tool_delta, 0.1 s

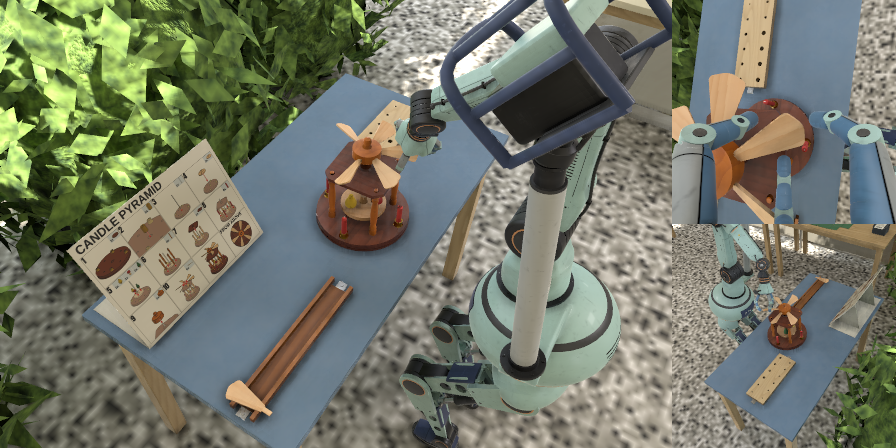R 189 944 1046, -2 87 49, 51 43 -74, 66, tips 0 -41 146, 35 20 147, -35 20 146. Base. Camera 1186, 1 76 65, 100 -1 0

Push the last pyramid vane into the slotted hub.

R500502485500500500499t500500500i500500500m500500500
